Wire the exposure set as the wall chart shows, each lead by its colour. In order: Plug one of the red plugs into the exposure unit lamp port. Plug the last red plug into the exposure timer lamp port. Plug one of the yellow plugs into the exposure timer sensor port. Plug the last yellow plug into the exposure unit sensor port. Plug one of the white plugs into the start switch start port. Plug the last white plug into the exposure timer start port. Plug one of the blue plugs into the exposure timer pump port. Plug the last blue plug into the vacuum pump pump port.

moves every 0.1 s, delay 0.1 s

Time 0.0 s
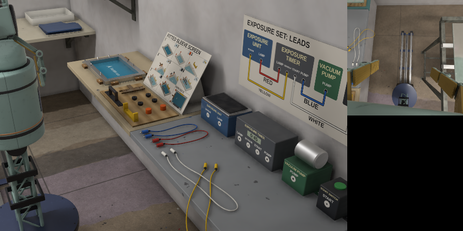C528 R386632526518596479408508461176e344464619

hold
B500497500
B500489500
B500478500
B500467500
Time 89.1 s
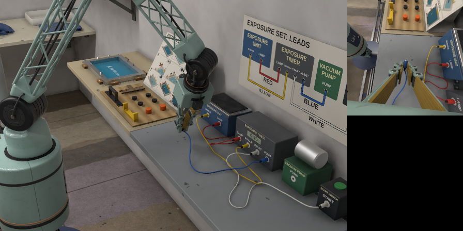C528 R517703604485591540594501534013e446543588

R546500453499525499500
R546501454499525498500
R546502453499526498500
R547501453498526498500
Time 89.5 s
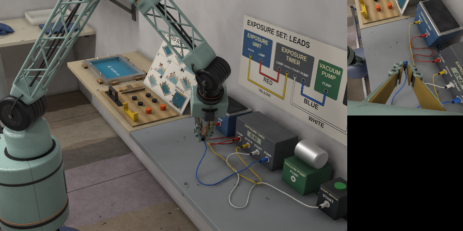C528 R536702585499590543600502499013e451548576

R547501453498526498500
R547501454498526498500
R547501453499526497500
R547501454499526497500
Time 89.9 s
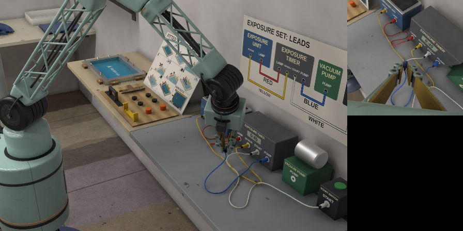C528 R555702565513591540593503463013e456553566

R548501454498527497500
R548502455498526498500
R547502456498525498500
R544504460498524497500
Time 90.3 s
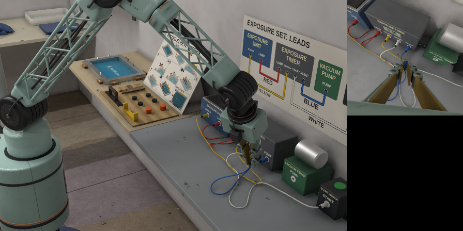C528 R574703545526591532573503432013e461560559

R539506467498521497500
R533507474498517497500
R526509481498513498500
R520512490498509498500
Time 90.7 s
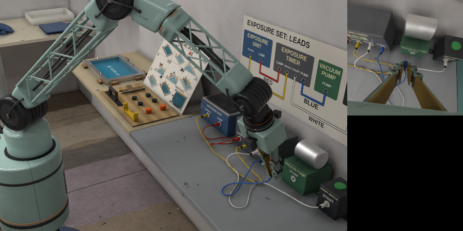C528 R590705532534591523553502415013e468567554

R515515499
R512515504
R509509505
R506503504
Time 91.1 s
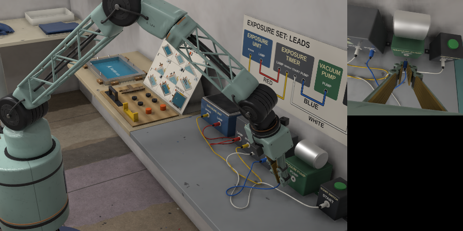C528 R596711531536591520548500412013e472572554

hold
hold
hold
R502500501
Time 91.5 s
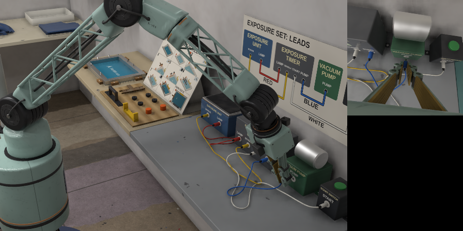C528 R597711532537591520548500412013e473572555

R504500503
R505500504
R505500503
R506499502
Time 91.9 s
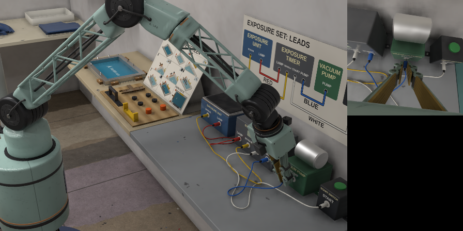C528 R598711533536591520548500412013e474573555

R505500502
R504500502
hold
hold
R505500502
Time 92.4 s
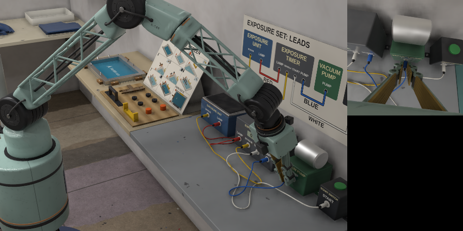C528 R600711533536591520548500412013e475574556

R507500504
R508500504
R508500504
R507500504501500498500
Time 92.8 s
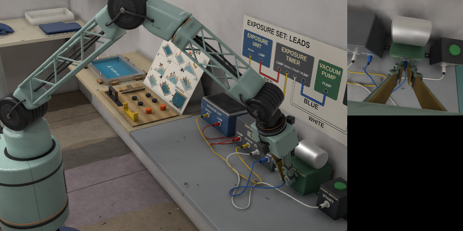C528 R600711534535592519548500412013e476575556

hold
hold
R503500501
R501500500
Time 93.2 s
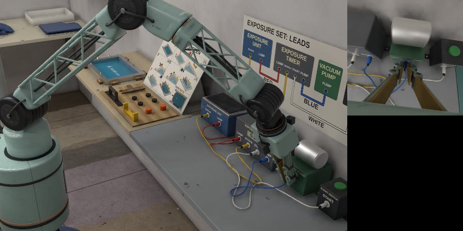C528 R601711534536591520548500412013e476575556

R500500500
R499500500
hold
hold
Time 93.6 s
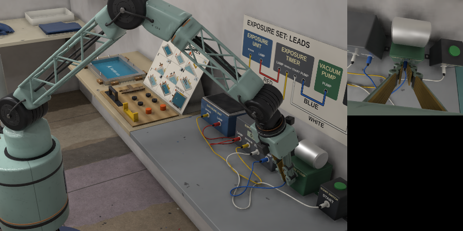C528 R601711534537591520548500412013e476574556

R499500500500500500526
hold
hold
hold
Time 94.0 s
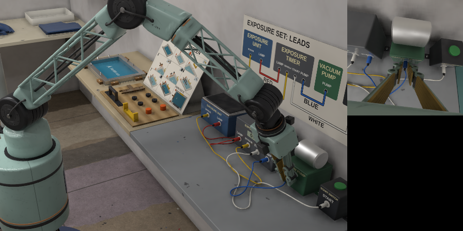C528 R601711534537591520548500412025e476574556

hold
hold
R500497500
R498492499
R494482496
